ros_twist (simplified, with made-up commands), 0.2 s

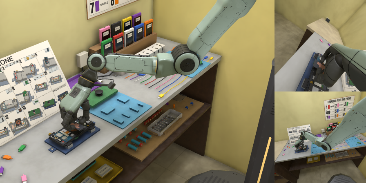R 512 504 55, 1 4 -100, 13 99 4, 12, tips 22 34 129, 23 77 131, 8 53 84, -13 49 74. Camera -282 1248 874, 48 -70 -52, -82 -57 1

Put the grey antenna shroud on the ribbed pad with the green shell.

twist: {linear: {x: -0.085, y: -0.196, z: 0.000}, angular: {x: 0.00, y: 0.00, z: 0.00}}
gripper: {position: 0.000}
thumb: {thumb_x: 0.000, thumb_y: 0.000, thumb_z: 0.000}
index: {index_x: 0.000, index_y: 0.000, index_z: 0.000}
middle: {middle_x: 0.000, middle_y: 0.000, middle_z: 0.000}
ring: {ring_x: 0.000, ring_y: 0.000, ring_z: 0.000}
